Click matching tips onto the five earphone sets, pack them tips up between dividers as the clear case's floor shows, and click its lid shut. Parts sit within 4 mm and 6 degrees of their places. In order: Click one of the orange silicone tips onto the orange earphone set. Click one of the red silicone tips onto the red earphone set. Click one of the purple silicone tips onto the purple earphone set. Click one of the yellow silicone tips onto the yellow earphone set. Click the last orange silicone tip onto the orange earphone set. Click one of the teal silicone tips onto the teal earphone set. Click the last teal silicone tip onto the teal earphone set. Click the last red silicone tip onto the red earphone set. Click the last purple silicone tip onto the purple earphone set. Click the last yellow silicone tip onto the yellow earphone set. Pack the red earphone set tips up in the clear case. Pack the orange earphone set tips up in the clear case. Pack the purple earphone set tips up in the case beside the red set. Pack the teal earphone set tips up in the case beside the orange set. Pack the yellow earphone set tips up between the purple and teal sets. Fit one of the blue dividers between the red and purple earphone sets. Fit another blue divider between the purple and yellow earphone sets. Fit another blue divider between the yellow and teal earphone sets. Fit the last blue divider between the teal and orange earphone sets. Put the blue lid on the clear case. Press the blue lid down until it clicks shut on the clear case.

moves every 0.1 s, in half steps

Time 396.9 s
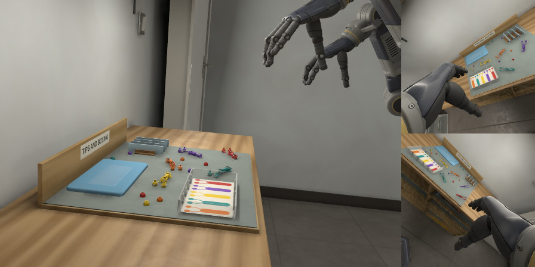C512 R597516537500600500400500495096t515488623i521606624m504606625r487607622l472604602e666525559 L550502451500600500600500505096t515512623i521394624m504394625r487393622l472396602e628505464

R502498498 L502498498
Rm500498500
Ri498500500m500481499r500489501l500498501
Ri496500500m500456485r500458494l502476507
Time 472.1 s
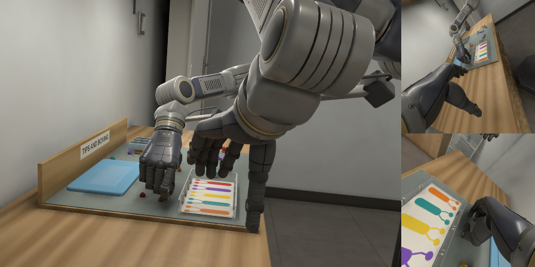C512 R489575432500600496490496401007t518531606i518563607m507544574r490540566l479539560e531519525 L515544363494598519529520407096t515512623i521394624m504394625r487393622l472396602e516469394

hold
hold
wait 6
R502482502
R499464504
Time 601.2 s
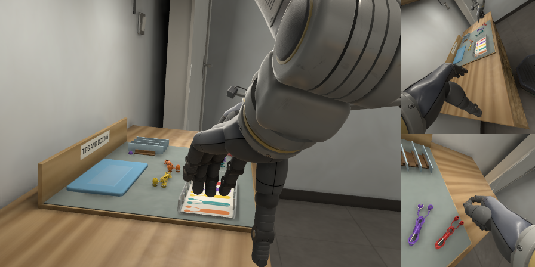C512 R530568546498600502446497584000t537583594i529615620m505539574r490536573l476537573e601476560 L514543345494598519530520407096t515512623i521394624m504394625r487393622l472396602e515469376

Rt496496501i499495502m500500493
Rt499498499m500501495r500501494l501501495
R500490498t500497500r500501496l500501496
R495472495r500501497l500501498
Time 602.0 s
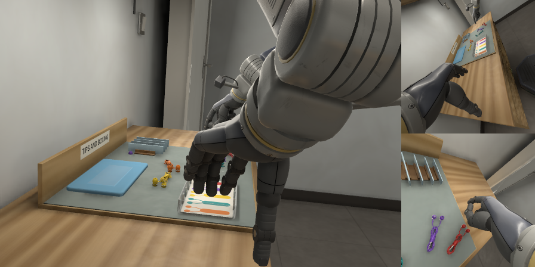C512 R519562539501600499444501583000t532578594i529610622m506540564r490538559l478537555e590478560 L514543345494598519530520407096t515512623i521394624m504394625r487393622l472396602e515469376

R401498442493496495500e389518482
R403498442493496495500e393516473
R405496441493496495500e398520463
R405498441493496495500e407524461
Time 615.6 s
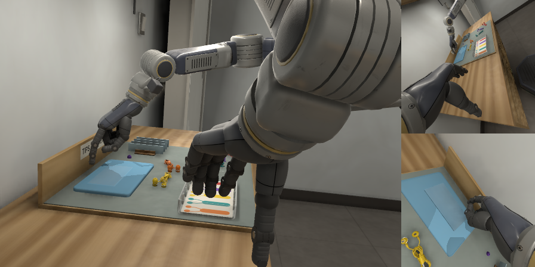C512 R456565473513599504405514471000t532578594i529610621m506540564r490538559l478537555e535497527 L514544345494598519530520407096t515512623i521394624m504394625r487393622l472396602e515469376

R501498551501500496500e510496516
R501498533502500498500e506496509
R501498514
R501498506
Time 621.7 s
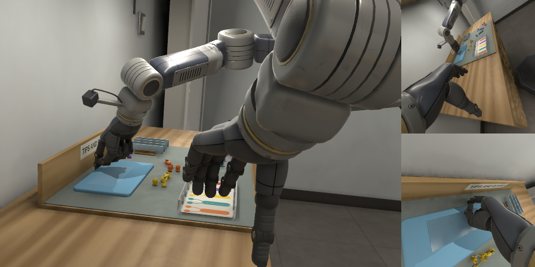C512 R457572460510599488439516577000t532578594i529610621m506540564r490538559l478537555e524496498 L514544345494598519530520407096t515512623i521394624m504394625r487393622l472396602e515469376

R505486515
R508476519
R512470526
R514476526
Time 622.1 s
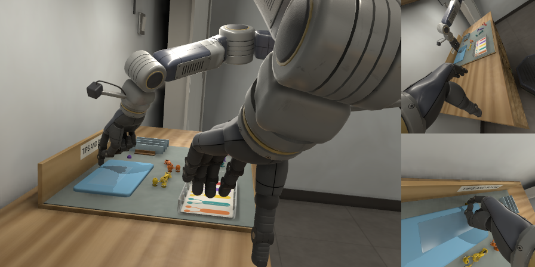C512 R458567464510599488439516577000t532578594i529610621m506540564r490538559l478537555e525493503 L514544345494598519530520407096t515512623i521394624m504394625r487393622l472396602e515469376

R513484522
hold
R503496505
hold
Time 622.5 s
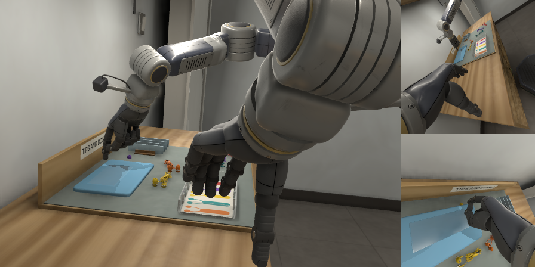C512 R459565467510599488439516577000t532578594i529610621m506540564r490538559l478537555e526492507 L514544345494598519530520407096t515512623i521394624m504394625r487393622l472396602e515469376

hold
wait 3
R502510491505500505500
R500522484510500510500
R502528481510500510500
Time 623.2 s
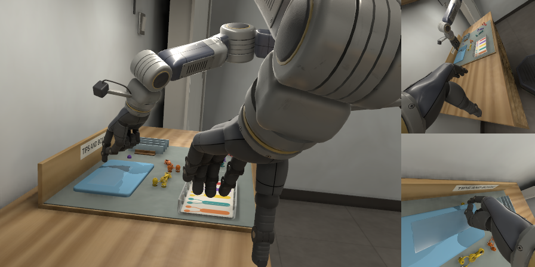C512 R459568465506599492438511578000t532578594i529611621m506540564r490538559l478537555e525493504 L514543345494598519530520407096t515512623i521394624m504394625r487393622l472396602e515469376

R502528483510500508500e493514467
R498520492e494508473
R496510499
R492504502
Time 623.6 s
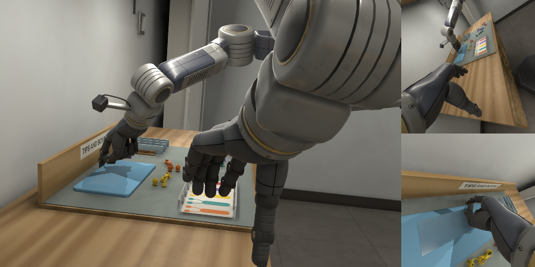C512 R458572463503600496438505578000t532578594i529610621m506540564r490538559l478537555e524495500 L514544345494598519530520407096t515512623i521394624m504394625r487393622l472396602e515469376

R491502504
R491502504i499499500
R493500504
R503488503
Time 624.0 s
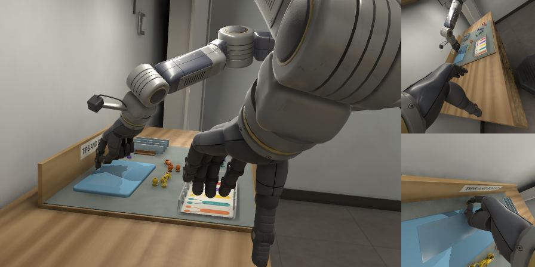C512 R456572464503600496438504578000t532578594i528610621m506540564r490538559l478537555e524496498 L514544345494598519530520407096t515512623i521394624m504394625r487393622l472396602e515469376

R512474506i500499501
R515472511
R517478511
R512488506
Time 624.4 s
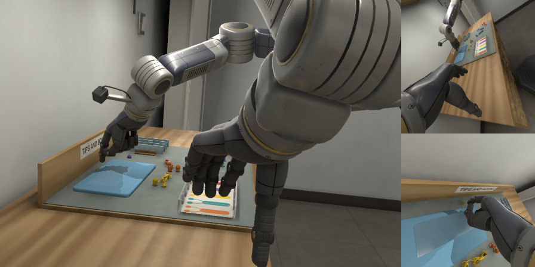C512 R458568465503600496438505578000t532578594i528609622m506540564r490538559l478537555e524493502 L514544345494598519530520407096t515512623i521394624m504394625r487393622l472396602e515469376

Ri500501500
hold
hold
hold
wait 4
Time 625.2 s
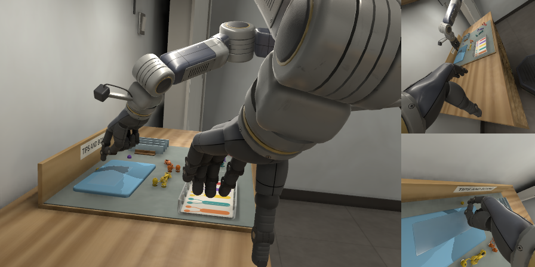C512 R458567465503600496438505578000t532578594i528610622m506540564r490538559l478537555e524492503 L514544345494598519530520407096t515512623i521394624m504394625r487393622l472396602e515469376

R493504489495500495500
R487508480488500490500
R487514480488500490500
R489518486490500494500
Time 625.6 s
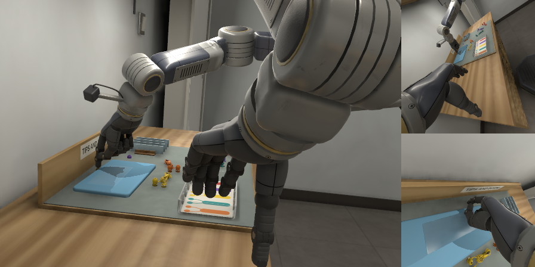C512 R456570461509599489439515578000t532578594i528610622m506540564r490538559l478537555e524495499 L514544345494598519530520407096t515512623i521394624m504394625r487393622l472396602e515469376

R495516497
R502510510
R505504521
R506500525e502496516
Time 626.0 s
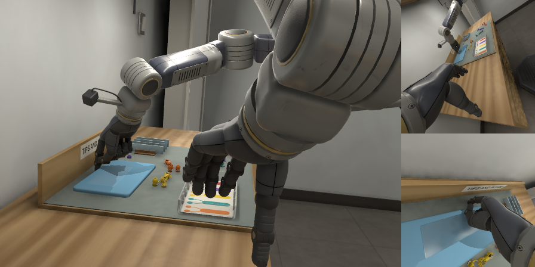C512 R456572463510599488439516577000t532578594i528610622m506540564r490538559l478537555e524497500 L514544345494598519530520407096t515512623i521394624m504394625r487393622l472396602e515469376

R504498528e504492520
R506498525e502498516
R505494521e503494514
R505486515e503492512
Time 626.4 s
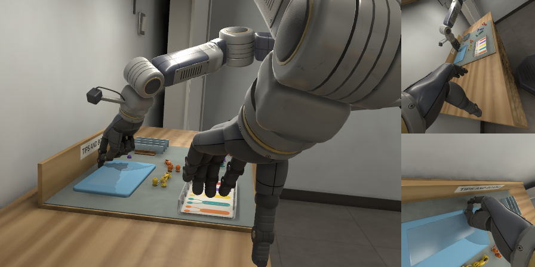C512 R456571468510599488439516577000t532578594i528610622m506540564r490538559l478537555e525495504 L514543345494598519530520407096t515512623i521394624m504394625r487393622l472396602e515469376

R508476519
R513472524
R512474526
R511482522
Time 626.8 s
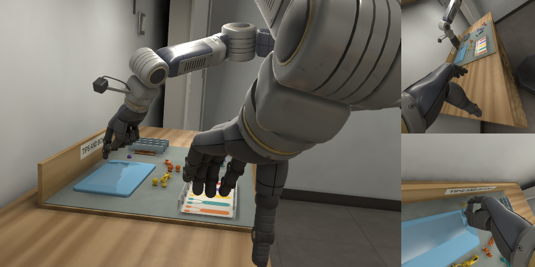C512 R458566473509599488439516577000t532578594i528610622m506540564r490538559l478537555e526492510 L514544345494598519530520407096t515512623i521394624m504394625r487393622l472396602e515469376

R509490512
hold
R502500502
hold
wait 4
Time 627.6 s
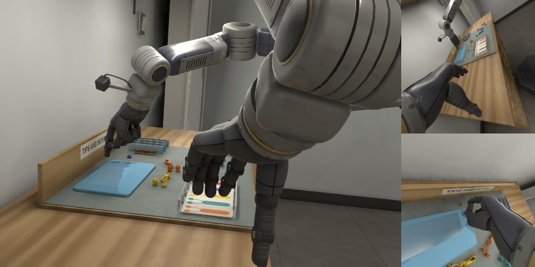C512 R459565474510599488439516577000t532578594i528610622m506540564r490538559l478537555e527491511 L514544345494598519530520407096t515512623i521394624m504394625r487393622l472396602e515469376

hold
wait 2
R499504488
R494512475
R493518467
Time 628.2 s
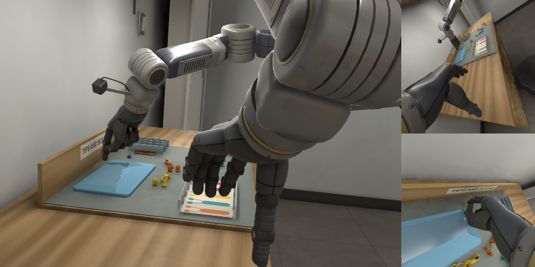C512 R458567470510599488439516577000t532578594i528610622m506540564r490538559l478537555e526493509 L514543345494598519530520407096t515512623i521394624m504394625r487393622l472396602e515469376

R493518469
R498520484
R502518500
R507510515e502502508
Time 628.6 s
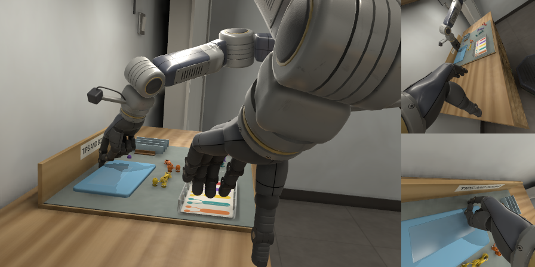C512 R457572467510599488439516577000t532578594i528610622m506540564r490538559l478537555e525496504 L514544345494598519530520407096t515512623i521394624m504394625r487393622l472396602e515469376

R509502523e503494516
R510498525
R510498525
R507492521
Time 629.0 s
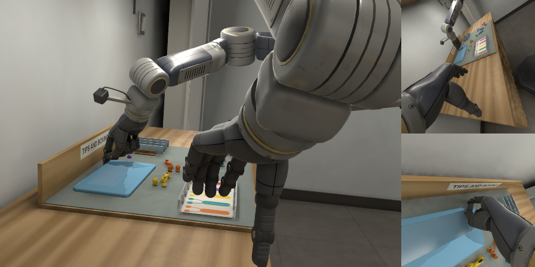C512 R459572472510599488439516577000t532578594i528610622m506540564r490538559l478537555e526495509 L514544345494598519530520407096t515512623i521394624m504394625r487393622l472396602e515469376

R506486517
R511478520
R517472523
R517474523
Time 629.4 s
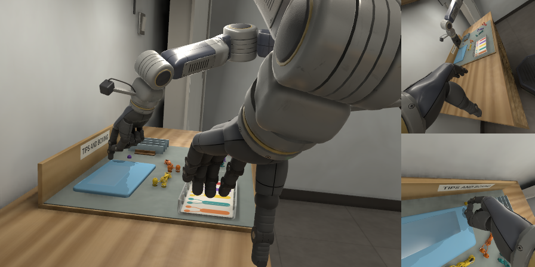C512 R461567476509599488439516577000t532578594i528610622m506540564r490538559l478537555e528492514 L514544345494598519530520407096t515512623i521394624m504394625r487393622l472396602e515469376

R515482521
R509492514
hold
hold
hold
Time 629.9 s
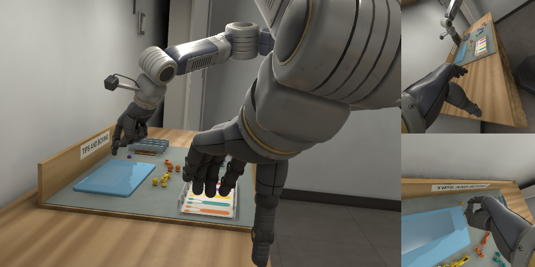C512 R462565479510599488439516577000t532578594i528610622m506540564r490538559l478537555e529491517 L514544345494598519530520407096t515512623i521394624m504394625r487393622l472396602e515469376

hold
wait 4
R492506492
R480512482e486508466
R477518479
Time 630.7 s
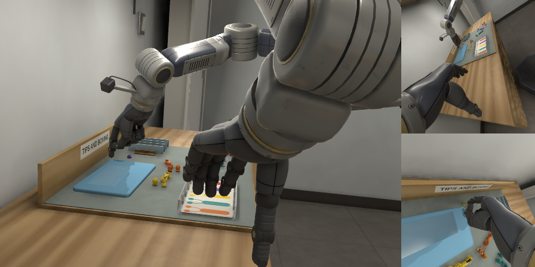C512 R460567477510599488439516577000t532578594i528610622m506540564r490538559l478537555e528492514 L514543345494598519530520407096t515512623i521394624m504394625r487393622l472396602e515469376

R480520482
R490520490
R504516501
R516508509
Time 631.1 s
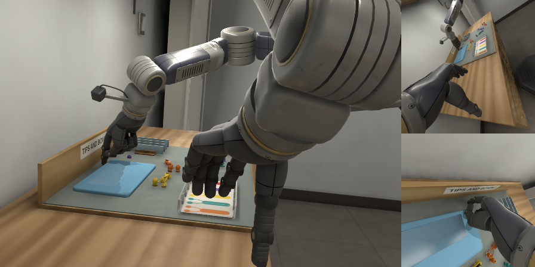C512 R457571474510599488439516577000t532578594i528610622m506540564r490538559l478537555e526495510 L514544345494598519530520407096t515512623i521394624m504394625r487393622l472396602e515469376

R523502513
R526498515
R525496513
R521494512
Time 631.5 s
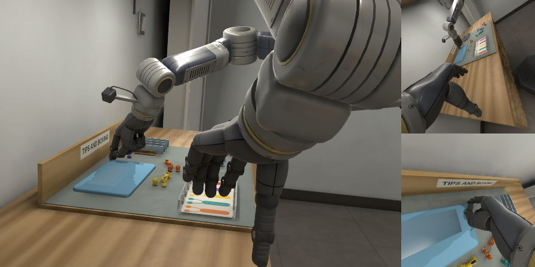C512 R462572477509599488439515577000t532578594i528610622m506540564r490538559l478537555e528494515 L514544345494598519530520407096t515512623i521394624m504394625r487393622l472396602e515469376

R519490510
R521478512e508482517 Le500502500
R523470513e511478522
R524474515e511478520
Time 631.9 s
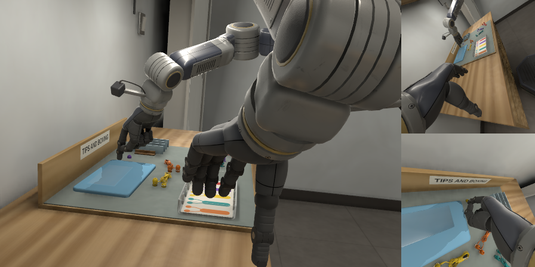C512 R466568479509599488439515577000t532578594i528610622m506540564r490538559l478537555e530490520 L514544345494598519530520407096t515512623i521394624m504394625r487393622l472396602e515469376

R524482515e511488520
R514490509e507494511
hold
hold
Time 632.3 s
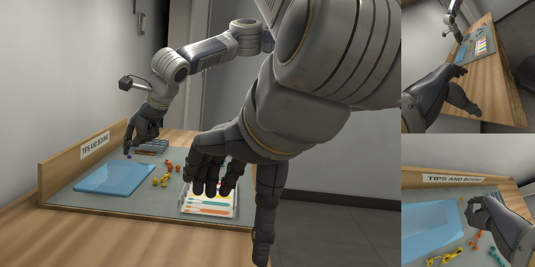C512 R469565481510599488439516578000t532578594i528610622m506540564r490538559l478537555e532488523 L514544345494598519530520407096t515512623i521394624m504394625r487393622l472396602e515469376

R502498500
hold
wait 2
R504498499
hold
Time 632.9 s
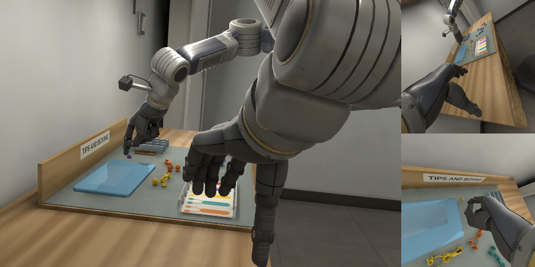C512 R469565481510599488439516578000t532578594i528610622m506540564r490538559l478537555e532488523 L514544345494598519530520407096t515512623i521394624m504394625r487393622l472396602e515469376

hold
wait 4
R487506505
R473512506
R465514508
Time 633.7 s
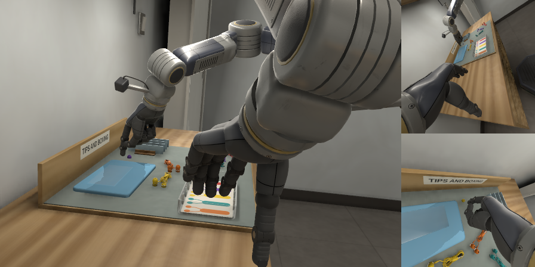C512 R466567482510599488439516577000t532578594i528610622m506540564r490538559l478537555e531490521 L514543345494598519530520407096t515512623i521394624m504394625r487393622l472396602e515469376

R465514508
R475518506
R488520503
R503514497
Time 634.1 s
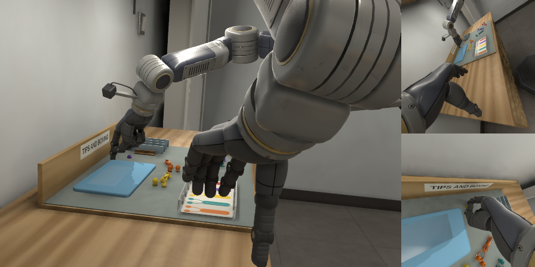C512 R460571483510599488439516577000t532578594i528610622m506540564r490538559l478537555e529494518 L514544345494598519530520407096t515512623i521394624m504394625r487393622l472396602e515469376

R517506492
R523500491
R521492493e501490504
R520480498e504484507
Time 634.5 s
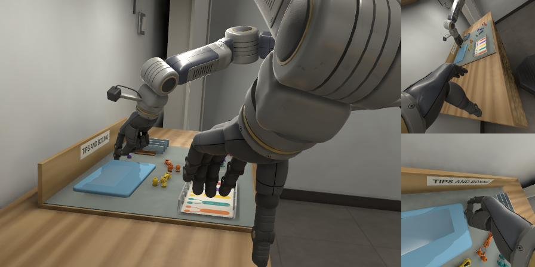C512 R464571481510599488439516577000t532578594i528610622m506540564r490538559l478537555e530493519 L514543345494598519530520407096t515512623i521394624m504394625r487393622l472396602e515469376

R522470499e507480511 Le500500500
R525472501e507482513
R525480501e507484511
R515488501e503494505
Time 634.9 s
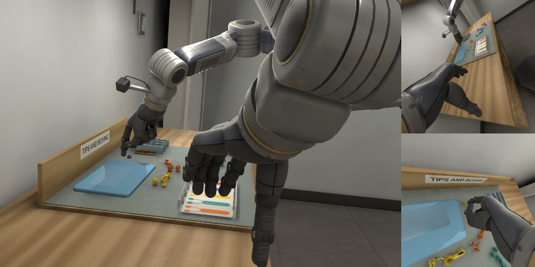C512 R468566480509599488439515577000t532578594i528610622m506540564r490538559l478537555e532488522 L514543345494598519530520407096t515512623i521394624m504394625r487393622l472396602e515469376

R507496503e500500500
Re500502500
hold
hold
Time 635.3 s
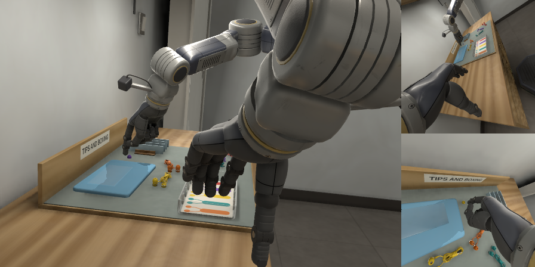C512 R469565481510599488439516577000t532578594i528610622m506540564r490538559l478537555e532488522 L514543345494598519530520407096t515512623i521394624m504394625r487393622l472396602e515469376

hold
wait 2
R502492500
R502486500
R502484500
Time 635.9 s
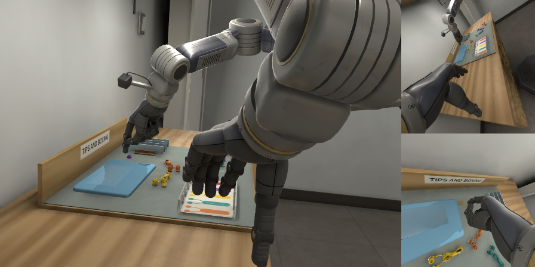C512 R469564481510599488439516577000t532578594i528610622m506540564r490538559l478537555e532488522 L514544345494598519530520407096t515512623i521394624m504394625r487393622l472396602e515469376

R502486502
hold
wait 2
Rt500498503
Rt499485516i496499501m500501501
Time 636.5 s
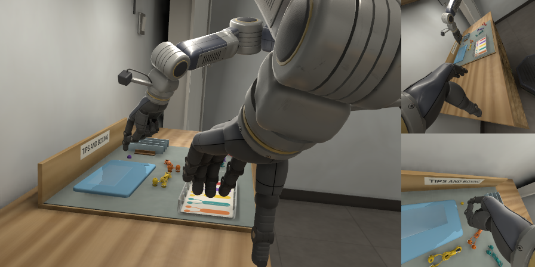C512 R469562481510599488439516577000t532578594i528610622m506540564r490538559l478537555e532487523 L514544345494598519530520407096t515512623i521394624m504394625r487393622l472396602e515469376

Rt494459529i491497501m500502505r500500501l501500501
Rt489432528i491496502m501501506r500502505l501501502
Rt486429515i492496502m501502508r500501505l501501503
Rt488449502i495498501l501500502
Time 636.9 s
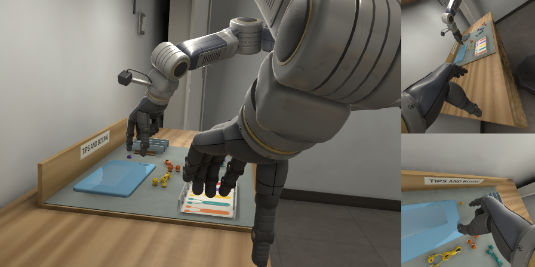C512 R469562481510599488439516577043t523516627i519607623m506541571r490539563l479538557e532487523 L514544345494598519530520407096t515512623i521394624m504394625r487393622l472396602e515469376

Rt493472496m500502504r500500502
Rt496488497r500501501l500500501
Rr500501501
Rt499510501i499493502r500501502l500501502
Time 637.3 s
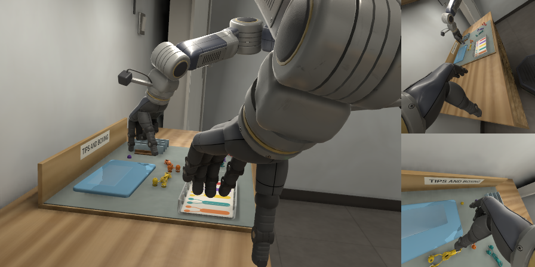C512 R469562481510599488439516577071t515488623i516605624m506543574r490539565l479538558e532487523 L514544345494598519530520407096t515512623i521394624m504394625r487393622l472396602e515469376

Rt500514501i499488501
Rt500514499i499488501r500501501
Rt500510494i500491498
Rt500511487i500491489
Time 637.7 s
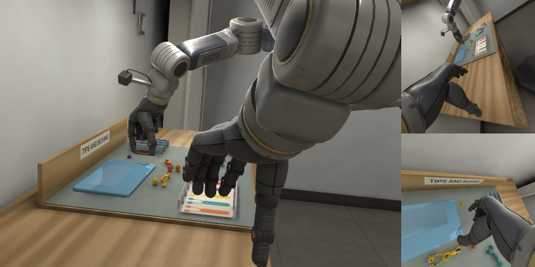C512 R469562481510599488439516577047t515505623i515590625m506543574r490540566l479539560e532487523 L514544345494598519530520407096t515512623i521394624m504394625r487393622l472396602e515469376

Rt501511484i501489483
Rt501511488i501490485
Rt501513494i501490492
Rt501510498i502489498
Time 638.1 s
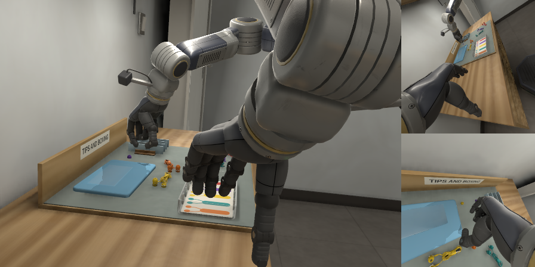C512 R469562481510599488439516577026t516519607i516576608m506543574r490540566l479539560e532487523 L514544345494598519530520407096t515512623i521394624m504394625r487393622l472396602e515469376

Rt501511499i501490499
hold
Ri501495500
Rt500502500i500496500
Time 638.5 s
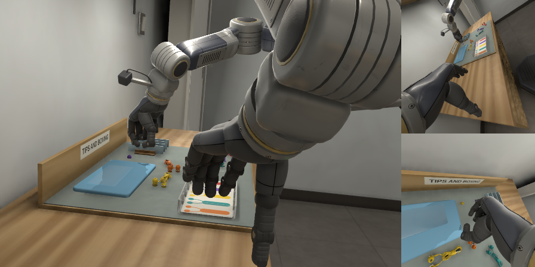C512 R469562481510599488439516577010t517530606i517566608m506543574r490540566l479539560e532487523 L514544345494598519530520407096t515512623i521394624m504394625r487393622l472396602e515469376

Rt500497499i501495498m500500499r500500499l500500499
Rt500498500i500498500m499500500r499500500l501500500
Rt500500499i500497499m500500499r500500499
Rt501508497i501492497m500500498r500500498l500501498
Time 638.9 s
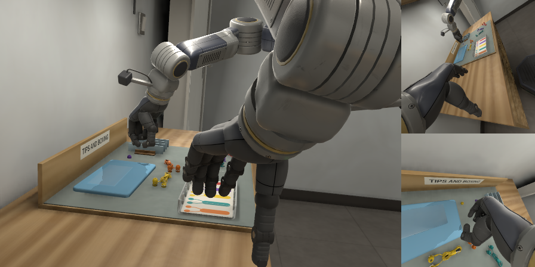C512 R469562481510599488439516577009t517529606i518563607m506543574r490540566l479539560e532487523 L514544345494598519530520407096t515512623i521394624m504394625r487393622l472396602e515469376

Rt500501500i500499500m500500501r501500500l500501500
Rt500500501i499503501m500500501r500500501
Ri499505502l500500501
hold
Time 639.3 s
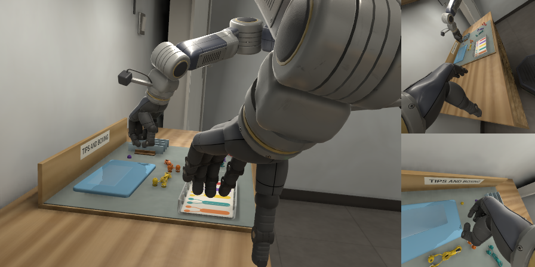C512 R469562481510599488439516577007t517531606i518562607m506543574r490540566l479540559e532487523 L514544345494598519530520407096t515512623i521394624m504394625r487393622l472396602e515469376

hold
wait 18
R500500508500496502500
R495502522501488504500
R487508542504476509500
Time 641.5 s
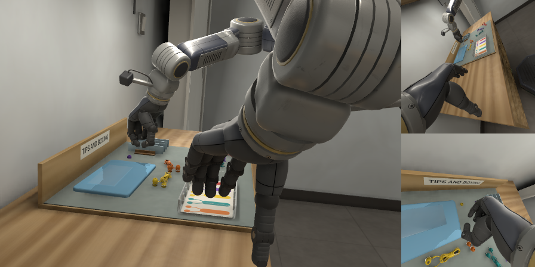C512 R468563483509599489435515575007t517531606i518563607m506543574r490540566l478539559e533487524 L514544345494598519530520407096t515512623i521394624m504394625r487393622l472396602e515469376

R477516564507462515500e528502545
R472524578510454516500e536502551
R471528582509454514500e540510552
R475532573509460512500e534518542
